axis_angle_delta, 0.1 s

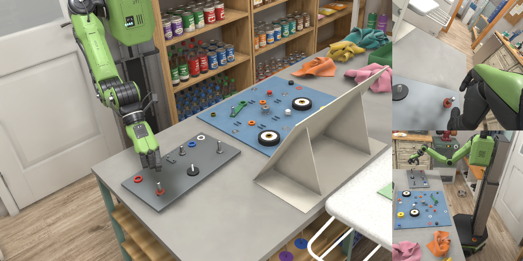R 673 -161 99, 0 0 -100, 100 -2 0, 23, tips 16 20 107, 16 73 107, 6 43 74, -10 40 66. Base. Camera 1536 -338 760, -79 29 -54, 42 90 -12

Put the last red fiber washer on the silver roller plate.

position: 0.0 0.1 0.0; rotation: -0.95 0.21 -0.23 0.1; thumb: 0.0 0.0 0.0; index: 0.0 0.0 0.0; middle: 0.0 0.0 0.0; ring: 0.0 0.0 0.0
base: 0.0 0.0 3.2
